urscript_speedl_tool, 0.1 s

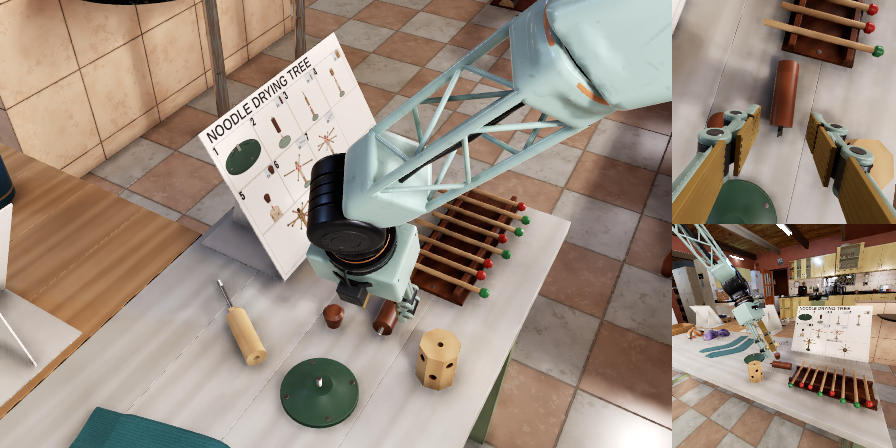R 72 760 657, 18 91 38, 91 -1 -41, 56. Camera 856, 0 67 74, 100 0 0

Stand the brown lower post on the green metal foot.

speedl(in_tool([0.001, 0.001, 0.145, 0.00, 0.00, 0.00]), a=5)
rq_move(174)
